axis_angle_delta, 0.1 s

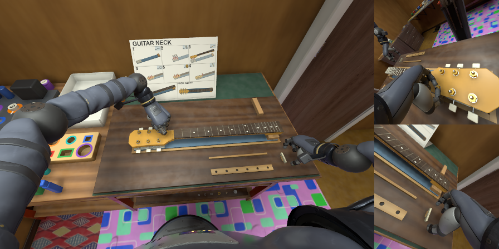R 334 -457 906, 0 0 -100, 100 -9 0, 36, tips 15 11 125, 15 82 126, 6 43 74, -10 40 66, -22 39 60. L 524 46 907, 0 0 -100, 80 60 0, 1, tips 20 -35 106, 18 -57 108, 7 -44 66, -10 -40 58, -21 -40 53. Base. Head -9 54. Camera 122 -12 1492, 58 -9 -81, -16 -99 0

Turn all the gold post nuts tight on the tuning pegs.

right position: 0.0 0.0 0.0; rotation: 0.59 0.54 0.60 0.1; gripper: 3.6; thumb: 0.0 0.0 0.0; index: 0.0 0.0 0.0; middle: 0.0 0.0 0.0; ring: 0.0 0.0 0.0; little: 0.0 0.0 0.0
left position: -0.2 0.0 -0.1; rotation: 0.00 0.00 -1.00 14.0; gripper: 0.0; thumb: 0.1 -2.2 -1.5; index: 0.5 2.2 -1.6; middle: 0.0 0.0 -0.2; ring: 0.0 0.0 -0.1; little: 0.0 -0.1 -0.1
base: 0.0 0.0 0.0
